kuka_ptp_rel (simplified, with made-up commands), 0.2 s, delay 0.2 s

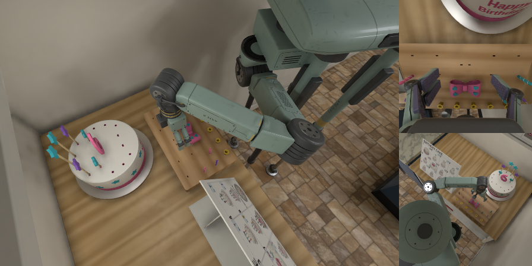R joints -94 103 68 122 67 100 125, 547 186 956, 0 0 -100, 38 -93 0, 104. Torso joints 609. Base. Camera 525 529 1591, -8 -46 -88, -99 16 1

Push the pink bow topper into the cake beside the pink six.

PTP_REL {A1 -0.32, A2 0.12, A3 -0.50, A4 0.41, A5 -0.27, A6 0.05, A7 -0.22}
SET_base({forward -1.4, left 0.1, turn_left 0.10})
